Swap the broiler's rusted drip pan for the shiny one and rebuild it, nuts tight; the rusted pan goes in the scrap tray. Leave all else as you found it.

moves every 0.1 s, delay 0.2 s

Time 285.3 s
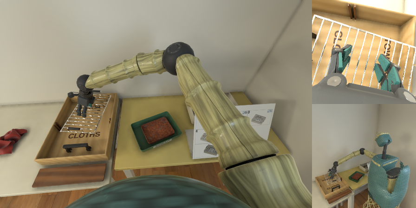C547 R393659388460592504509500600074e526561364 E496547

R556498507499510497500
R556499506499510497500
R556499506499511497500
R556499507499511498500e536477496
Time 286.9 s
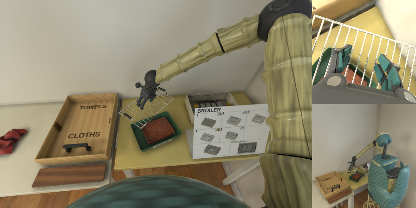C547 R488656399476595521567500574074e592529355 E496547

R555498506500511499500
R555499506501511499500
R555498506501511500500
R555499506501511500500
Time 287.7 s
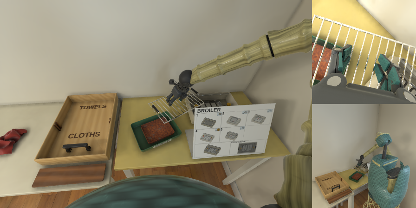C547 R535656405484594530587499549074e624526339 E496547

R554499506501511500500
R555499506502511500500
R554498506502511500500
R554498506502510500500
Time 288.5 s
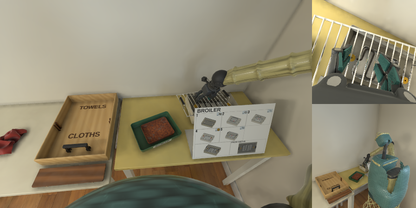C547 R583656411493592538598499520074e651531317 E496547

R525498502501505500500
R512497501
hold
R499498500
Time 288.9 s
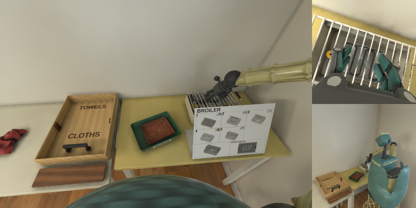C547 R600657413496591541600500509074e658534309 E496547

hold
hold
hold
R499506500499501500500
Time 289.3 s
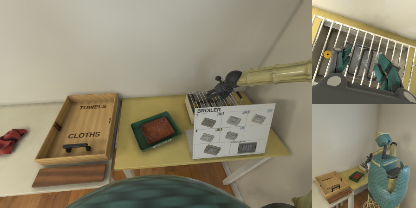C547 R601656413497591541600500508074e659534309 E496547

R498514500
R498515500
R499511499
R500506499
R499505499
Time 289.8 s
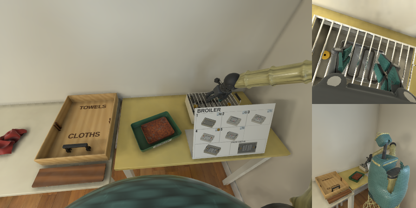C547 R600662413497592540600500507074e658536312 E496547

R499505499
R499505499
hold
R500500499
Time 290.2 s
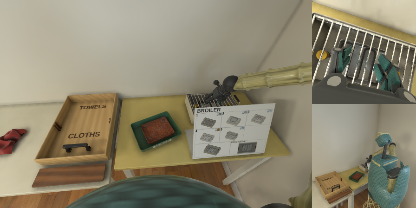C547 R600665413497592540600500507074e657538313 E496547

hold
hold
R499498500
hold
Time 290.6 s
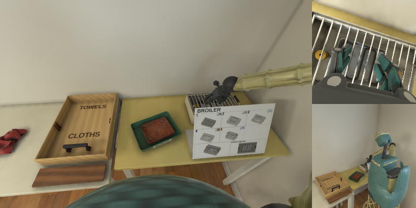C547 R601666413497592540600500507074e657538314 E496547

hold
hold
R499500499500500500510
R499500499500500500506
hold
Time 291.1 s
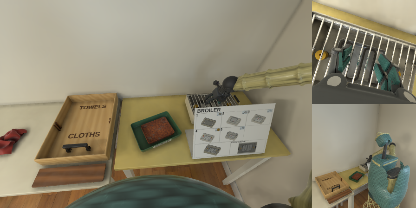C547 R600666413497592540600500507074e657538314 E496547

R500499500
hold
R500491498
R499480495500500500508
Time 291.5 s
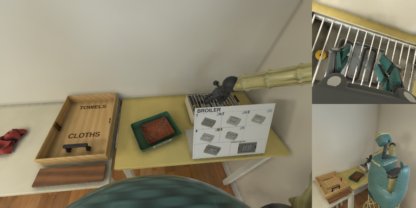C547 R600666413497592540600500507080e657538314 E496547

R499467493
R499458492500500500513
R500453492
R500452492500500500504
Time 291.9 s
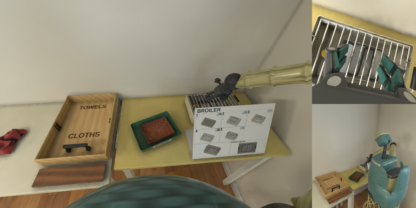C547 R601658412497591540600500507088e659535309 E496547

R499458494
R499469495
R499482497
hold
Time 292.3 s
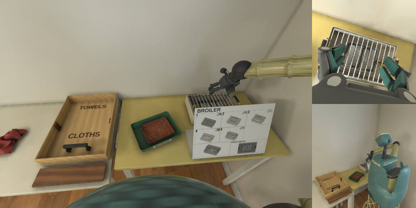C547 R601639409497591541600500507100e663528299 E496547

hold
hold
hold
hold
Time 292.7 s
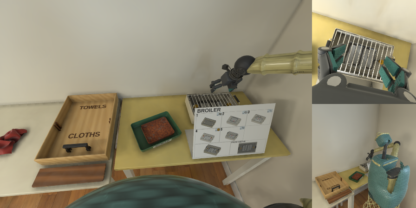C547 R601634408497591541600500507100e664527296 E496547

hold
hold
hold
hold
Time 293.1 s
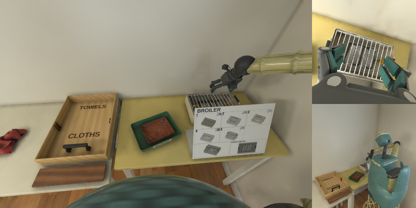C547 R601634408497591541600500507100e664527296 E496547

hold
hold
hold
hold
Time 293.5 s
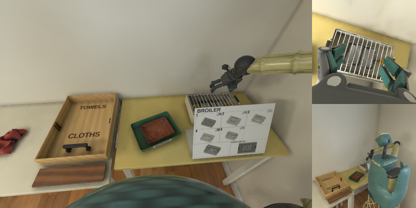C547 R601634408497591541600500507100e664527296 E496547

done
